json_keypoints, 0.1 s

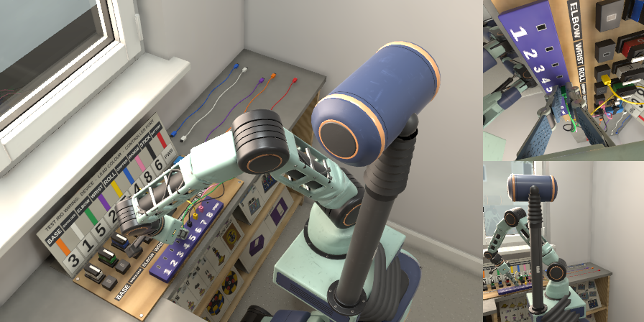R 368 202 58, 7 -50 -86, 99 13 1, 11. Base. Camera -216 727 1187, 40 -54 -74, -81 -59 0
{"arm": {"points": [358.7, 262.5, 161.2, 352.4, 200.1, 57.7, 382.9, 204.0, 58.0]}, "base": [0.0, 0.0, 0.000]}

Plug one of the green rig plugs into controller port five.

{"arm": {"points": [359.2, 261.6, 157.7, 358.1, 200.6, 53.9, 377.9, 203.2, 54.1]}, "base": [0.0, -0.1, 0.000]}
